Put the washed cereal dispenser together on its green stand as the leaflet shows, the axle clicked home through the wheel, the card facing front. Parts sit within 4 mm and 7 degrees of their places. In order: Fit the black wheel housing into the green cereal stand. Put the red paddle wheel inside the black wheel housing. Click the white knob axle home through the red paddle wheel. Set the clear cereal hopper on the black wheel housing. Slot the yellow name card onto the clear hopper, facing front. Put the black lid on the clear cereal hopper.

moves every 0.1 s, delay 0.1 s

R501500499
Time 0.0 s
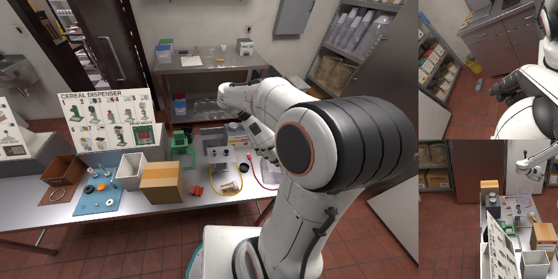C547 R575608349584552517507522403136t521485675i530648677m506649678r482650673l460647646e533532278

hold
Ri501500500m501500500r500485502l500497502
R500499500i503500500m502500500r501441491l502469509
Rm503500500r502416458l509424494
Ri503501500r503429424l511413454
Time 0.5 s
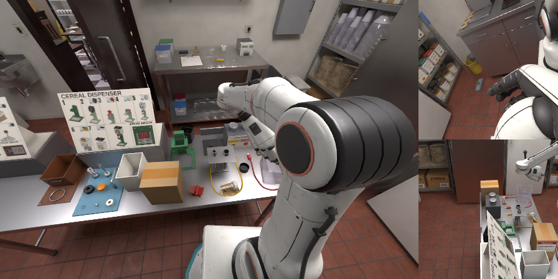C547 R575608349584551518507522403136t521485675i532648677m507649678r483608670l461627654e533532278

Rr501467433l506445432
Rr501494465l502484452
Rr501500492l499503479
Ri500499500r501501498l501501494
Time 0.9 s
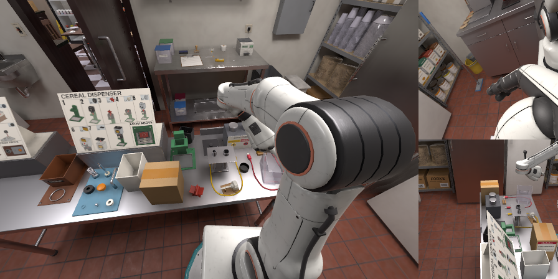C547 R574608349584552517507522403136t521484675i534648677m509649678r485557596l469554590e533532278

R502500504499497500500t500506502i500494501m500494500l501501495
R505501513498492501500t500511502i500489501m500488500
R507502525496486502500t500511501i500493499m500488500
R508502536493480502500t500511500i500496498m500489500
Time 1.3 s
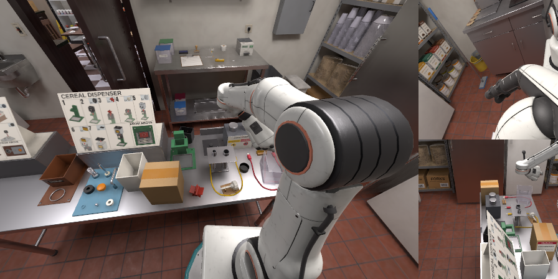C547 R576608354582553523515519403125t522493677i534637680m509640678r486557594l470555585e533532278

R506502543492475501500t500502499i500501498m500495500
R503503549491472501500t500503500i500497500m500496500
R499503549491472501500t500503500i500497500r500500499
R495503549491471500500t500510501i500494501m500496500r500500496l500501497
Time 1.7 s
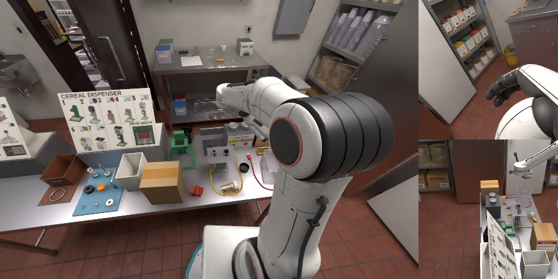C547 R577610375568559543549507413113t522499677i534634678m509633678r486557594l470555585e533533281

R491503548491471499500t500502500i500499500m500499500r500500499l501500500
R488503548490471498500t500499500r500500501l500500501
R485503546490471498500m500502500
R481503543490471497500
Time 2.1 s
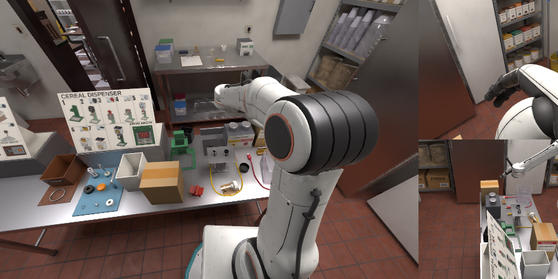C547 R572613397548566558580494441107t522502677i534632678m509631678r486557593l470555585e532534284

R478504541491471496500
R475505540491472496500l501500500
R472505537491472495500
R470505534491472494500
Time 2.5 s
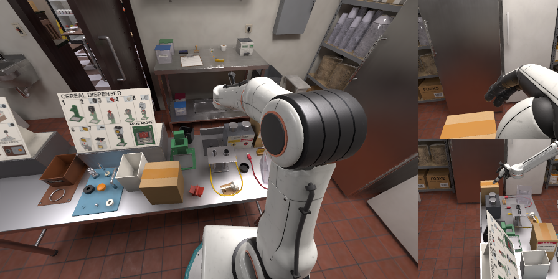C547 R561616416527574562596482480109t522502677i534632678m509632678r486557594l470556585e531535287

R468506531491472493500
R466506529492472493500
R465506525492472493500
R463506522493472492500
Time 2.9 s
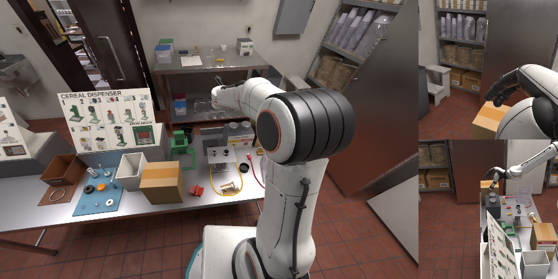C547 R546619430510581558593471523109t522501677i534632678m509632678r486557594l470556585e530536289

R462507519493472491500
R461508516494472491500
R461509512495472491500
R461509509495472491500
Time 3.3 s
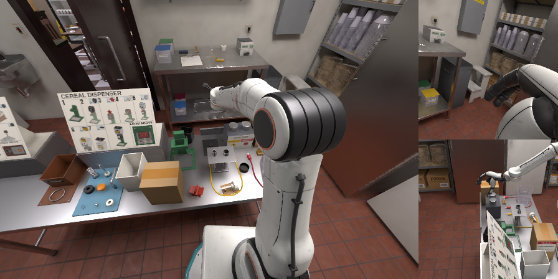C547 R529624438500587550570464562109t522501677i534632678m509632678r486557594l470556585e530537291

R461509506495472491500
R460509504496472490500
R462509500497473490500
R462509498497472490500
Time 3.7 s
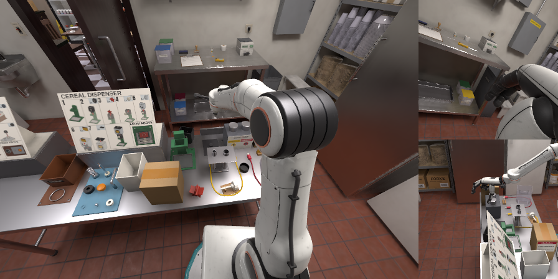C547 R511629441496591541532462587109t522501677i534632678m509632678r486557594l470556585e529538294

R463509495497472491500
R464510493498473491500
R466509490499472491500
R466509488499472491500
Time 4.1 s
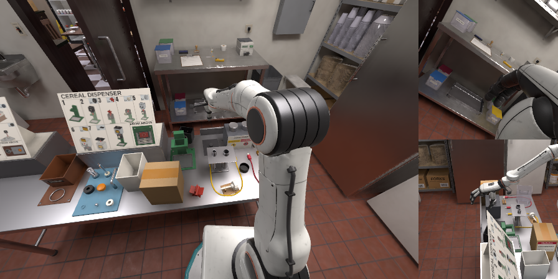C547 R495635439496594535489465593109t522501677i534632678m509632678r486557594l470556585e528539296

R468508485500472491500
R470509483500472491500
R472509481501472492500
R473510479501471493500
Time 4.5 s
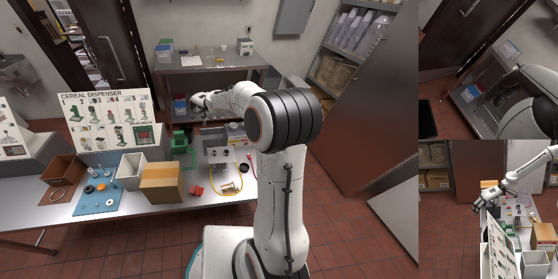C547 R481640432496594533446470579109t522501677i534632678m509632678r486557594l470556585e527540298

R475510477501471493500
R478510476502471493500
R480510474502472494500
R483509475502474495500
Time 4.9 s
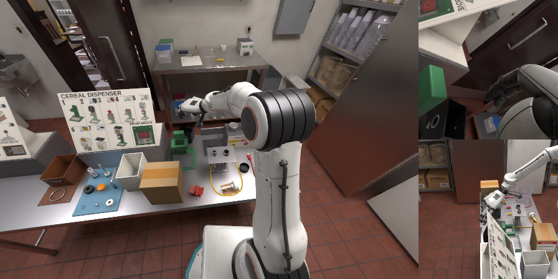C547 R470645423494594534415478547109t522501677i534632678m509632678r486557594l470556585e527542300

R487507478502478497500
R492504484501484498500
R496502490500490499500
hold
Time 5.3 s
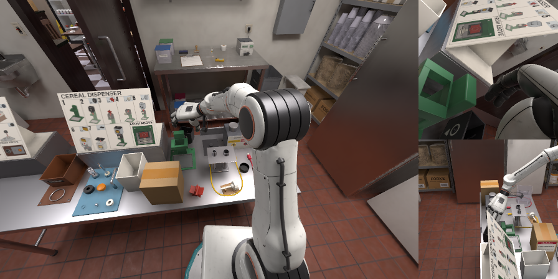C547 R464648415490593535404483520109t522501677i534632678m509632678r486557594l470556585e526543302

hold
hold
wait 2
R501498498
hold
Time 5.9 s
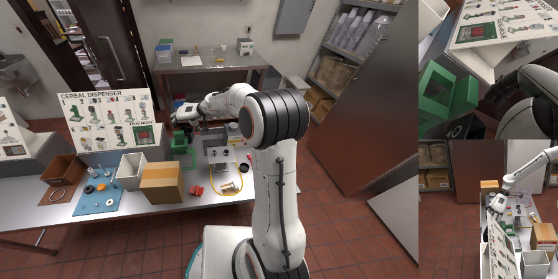C547 R464648414489593534403482518109t522501677i534632678m509632678r486557594l470556585e526543303

R501498498
hold
hold
R501500500
R498508505
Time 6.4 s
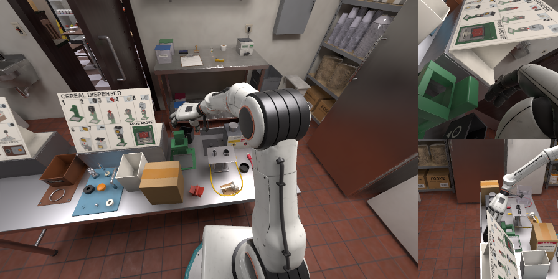C547 R464648414489593534403482518109t522501677i534632678m509632678r486557594l470556585e526543302

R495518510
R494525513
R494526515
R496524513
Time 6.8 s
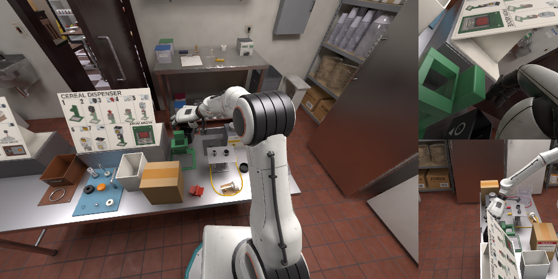C547 R462657419490594533403483518109t522501677i534632678m509632678r486557594l470556585e524548308

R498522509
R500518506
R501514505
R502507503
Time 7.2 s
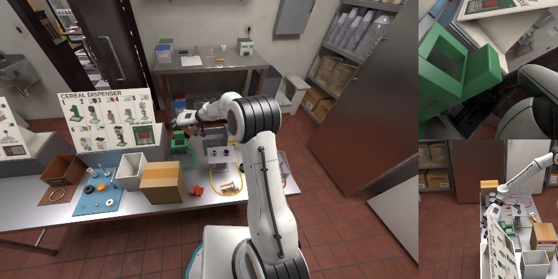C547 R460667423490594533403483518109t522501677i534632678m509632678r486557594l470556585e523554316

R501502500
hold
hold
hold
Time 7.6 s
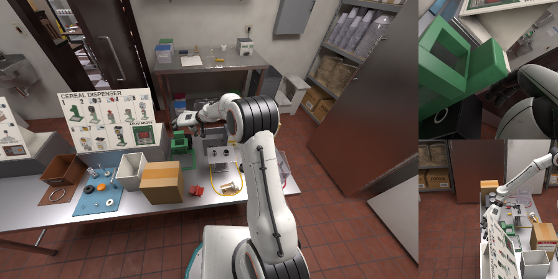C547 R461668424489594534403482518109t522501677i534632678m509632678r486557594l470556585e522555317

hold
hold
R501488499i500498500m500498500
R502476499499502501500t500506500i500493500m500493500
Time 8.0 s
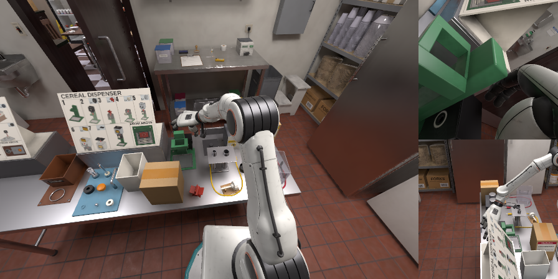C547 R461668423489594534403482518109t522501677i534632678m509632678r486557594l470556585e522555317

R507470497494507504500t500511500i500488500m500488500
R511473495488512507500i500488500m500488500
R515483495484516510500t500510500i500489500m500489500
R516495495482519512500t500508500i500495500m500495500
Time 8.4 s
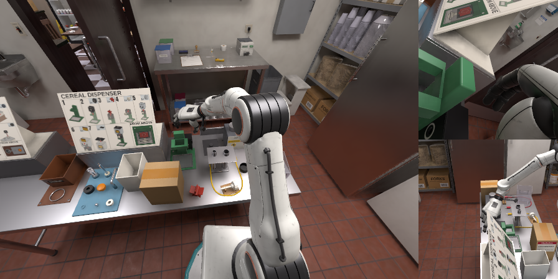C547 R463656422486596524408478533086t522511677i533619678m509620678r486557594l470556585e525551313

R516500495482519513500t500502500i500497500m500496500
R516499495482519513500t500502500
R515497496482519513500i500498500m500498500l500500499
R515496497482519513500t500507499i500495499m500496499r500500497l500500497
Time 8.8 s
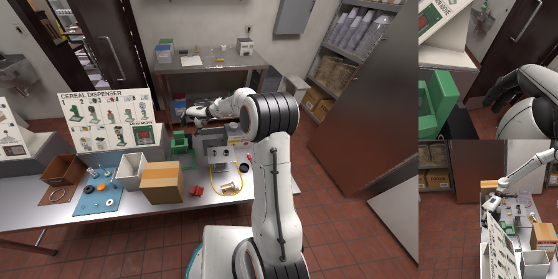C547 R469656419470595503428475565077t522516677i533615678m508615678r486557594l470556585e529550312

R515496497482519513500t499500500i500499500m501500500r500499500l501500500
R515496498482519513500t499500500i500501500r500500501l500500501
R516496499482519513500t500498500
R516495500482518513500m500501500
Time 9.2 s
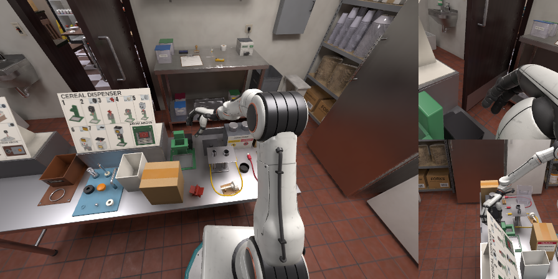C547 R474654417450586490456485588074t521518677i533614678m509614678r486557594l470556584e533549312

R516494501482518514500
R517496501483518514500l501500500
R516506502485517512500
R513519502487514511500
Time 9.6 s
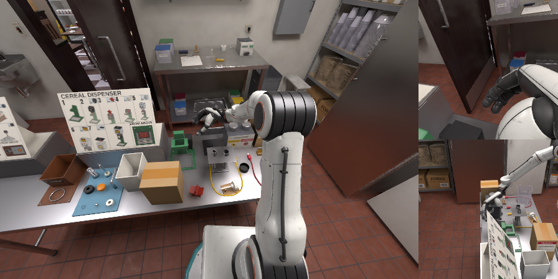C547 R480652418429569486484503599074t521518677i533614678m509615678r486557594l470556585e536549312

R507525501493508506500
R504524500498503502500
R501513498
hold
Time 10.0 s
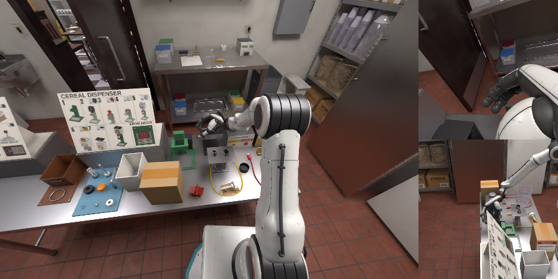C547 R483662419422562488494512599074t521518677i533614678m509615678r486557594l470556585e538553316

R500499499
hold
hold
hold
R492506497
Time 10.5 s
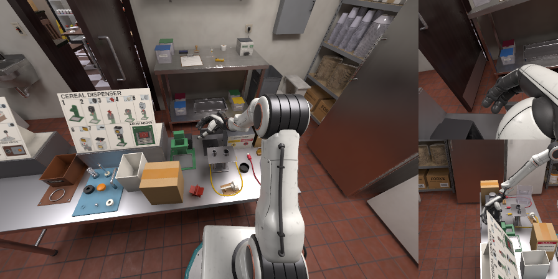C547 R483662419422562488494512599074t521518677i533614678m509615678r486557594l470556585e538553317

R484513495
R479518494500501500500
R478518495
R480517496
